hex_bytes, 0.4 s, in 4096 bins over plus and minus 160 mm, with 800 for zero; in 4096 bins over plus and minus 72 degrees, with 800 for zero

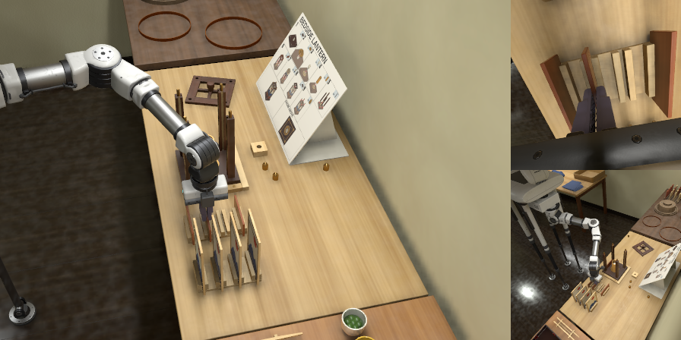R -103 1218 1067, 1 100 -2, 97 0 24, 4. Base. Camera 1275, 2 70 71, 100 -2 0

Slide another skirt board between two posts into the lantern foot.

8338164927FC80F72EFFF800800800
